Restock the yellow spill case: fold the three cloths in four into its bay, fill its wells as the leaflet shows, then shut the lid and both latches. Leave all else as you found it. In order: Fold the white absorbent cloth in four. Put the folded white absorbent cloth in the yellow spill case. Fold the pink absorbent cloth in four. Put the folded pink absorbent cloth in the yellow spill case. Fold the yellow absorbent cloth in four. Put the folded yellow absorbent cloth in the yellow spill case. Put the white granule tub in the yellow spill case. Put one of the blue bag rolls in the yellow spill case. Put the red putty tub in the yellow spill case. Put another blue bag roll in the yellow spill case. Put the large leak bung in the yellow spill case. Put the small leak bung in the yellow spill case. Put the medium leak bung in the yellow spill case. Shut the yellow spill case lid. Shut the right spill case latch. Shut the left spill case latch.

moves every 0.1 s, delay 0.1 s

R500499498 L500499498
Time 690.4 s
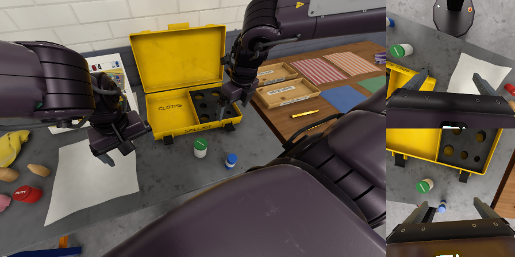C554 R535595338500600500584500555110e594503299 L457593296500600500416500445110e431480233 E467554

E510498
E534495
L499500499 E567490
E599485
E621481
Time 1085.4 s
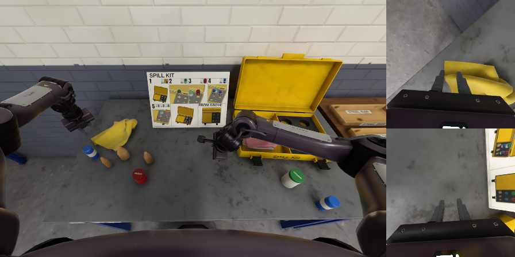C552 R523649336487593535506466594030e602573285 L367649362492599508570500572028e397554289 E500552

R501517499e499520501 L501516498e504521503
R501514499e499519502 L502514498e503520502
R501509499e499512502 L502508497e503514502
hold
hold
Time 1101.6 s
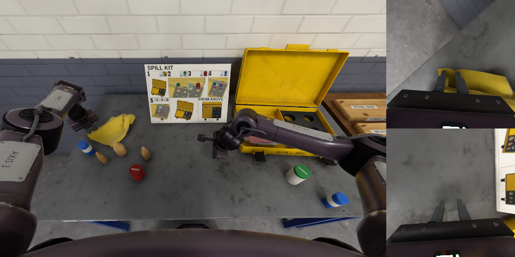C552 R523648336487593535506466594030e601572286 L367654366491599508570501572022e409563296 E500552

hold
hold
hold
L503504497499500500495
L504503498499500500490e503502501
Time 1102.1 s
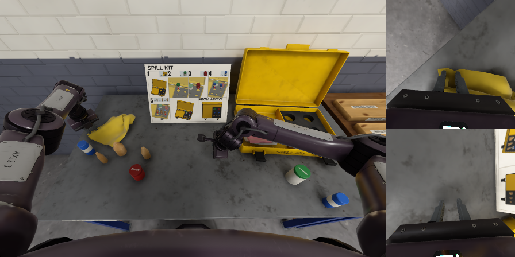C552 R523648336487593535506466594030e602572286 L367654366491599507570501572022e411563297 E500552

Le499499500
L503503498500500500490
L503503497
L503503497500501500497
L503503497
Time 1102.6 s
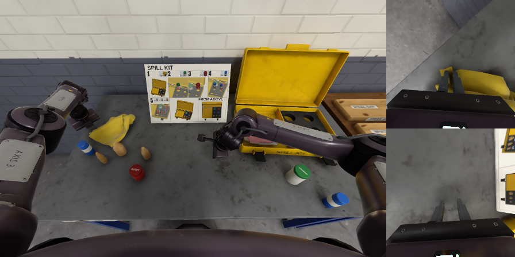C552 R523648336487593535506466594030e602572285 L368654367491599507570501571003e410562297 E500552

L503503497
hold
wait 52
R500498499 L503501497
R500494499e499495501 L503497497e501496500
R500487500e499488500 L502490497501500500495e501490500
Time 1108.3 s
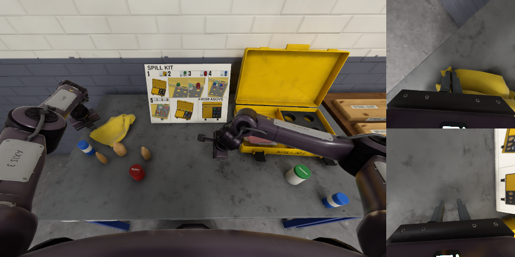C552 R523647336487593535506466594030e602572285 L369654367491599507570501571003e410562296 E500552

R501481499e499482500 L501481496e502483500
R501477498e499478501 L502475495e501478500
R501472498e499476502 L502470495e499475501
R501474499e499477502 L502471496e500476501
R501476499e498478502 L502474496e502478501
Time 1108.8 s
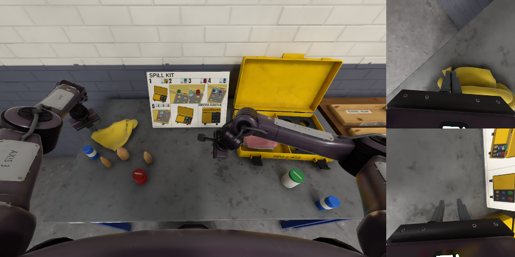C552 R523646336487593535506466594030e602572285 L369653367491599508570501571002e409561296 E500552

R501478500e498479501 L503478496e504481502
R500477500e498479501 L502477496e503480501
R500478499e498479501 L502477496e504480501
R501478498e499478501 L502475496e504480502
R501478498e499478501 L503476496e504480502
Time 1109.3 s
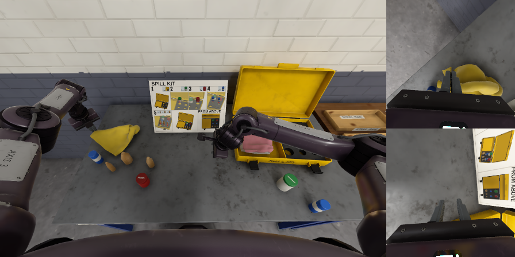C552 R523646336487593535506466594030e602572285 L369653367491599508570501571002e409561296 E500552

R501477499e499478501 L503476496e503480501
R501478499e499479501 L502477496e504481501
R501478499e499479501 L502477496e504481502
R501481499e498480501 L503479495e505483502
R501486499e498482501 L502484495e507488502
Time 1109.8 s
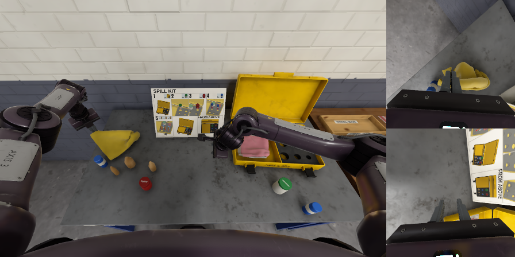C552 R523647336487593535506466594030e602572285 L369654367491599508570501571002e409561296 E500552

R501492498 L502491496e506495502
Le504500501
hold
hold
hold
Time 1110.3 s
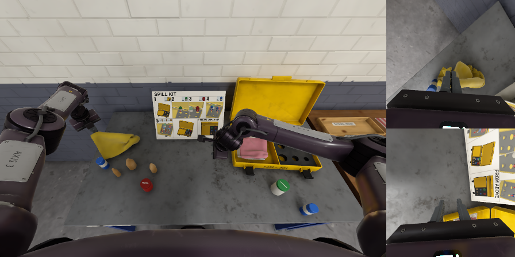C552 R523648336487593535506466594030e602572284 L369655367491599508570501571002e410563296 E500552

hold
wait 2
R501499499500500501500 L503496495
R503499496500500504500 L506484497501499502500e483480494
R505499492500500508503 L511469500503500504500e469466487
R507499489499500511500 L514459500504500504500
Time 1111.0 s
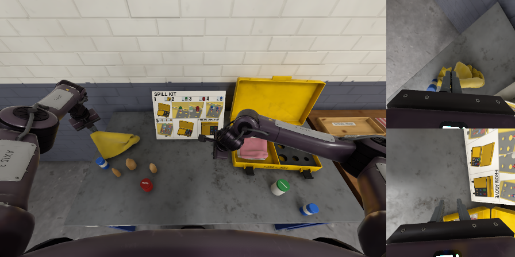C552 R524648334483592534508467594030e606572280 L370651367489599509570501572002e401553291 E500552

R507498489499500511500 L516458498504500504500
R507498490500500511500 L518459499504500504500
R507499491500500512500 L517460501504500504500
R507500491499500512500 L517462502504500504500
R506499491499500511500 L517461501504500504500
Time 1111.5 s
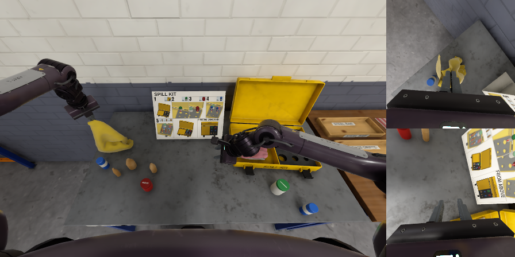C552 R527648330464587533515470594033e617571268 L378629369481597518569501572002e391540284 E500552

R506498490500501511500 L517461499504500504500
R506497489500500511500 L518461499504500504500
R507498489499500511503 L519459499505501504500
R507498490499500512500 L519456499506503505500
R507498490499500511500 L520454498506504506500e501481495
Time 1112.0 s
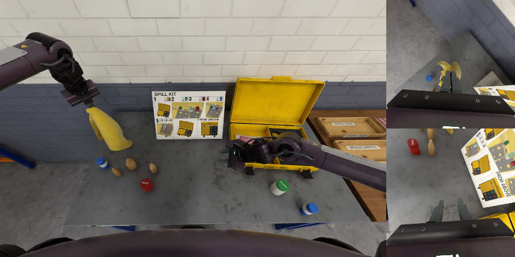C552 R530647325447578532521476595033e624567257 L387607369473593527571499571002e387532279 E500552

R507498490500500511500 L521452496506504506500e504474495
R506498490500500511500 L522451495507504506500e506468493
R507498490499500511500 L523453493507504506500e508468493
R507498490499500512500 L524457492506504506500e509472494
R507498490499501511500 L524462492506504506500e510475495
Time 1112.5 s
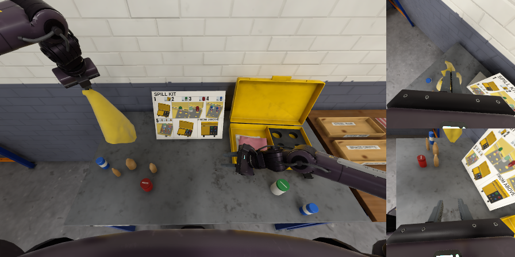C552 R534646320431566531526482595036e627563249 L399581367466585541576499565002e389516274 E500552

R506498490499501511500 L524471493506504506500e510479497
R505498490500500511503 L525479492507504506500e511480497
R506497491500500511500 L528487492505505503500e509485497
R507497490499500511500 L531493491503506499500e504493498
R507498490499500511500 L533496490503507497500e501497499
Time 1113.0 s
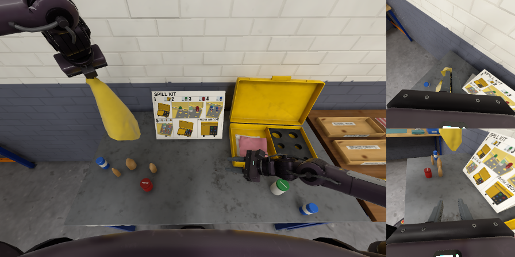C552 R537645315419550531529489595039e628561244 L414568364463576553581499558002e393507271 E500552

R506497490500500511500 L534497490503508497500e502498500
R505497490500500511500 L536497489502508497500e503497501
R506497490499500511500 L537497488502508497500e505497503
R507497490499500511500 L538498488502508497500e505496503
R507498490499500511500 L538498487502508496500e508493502
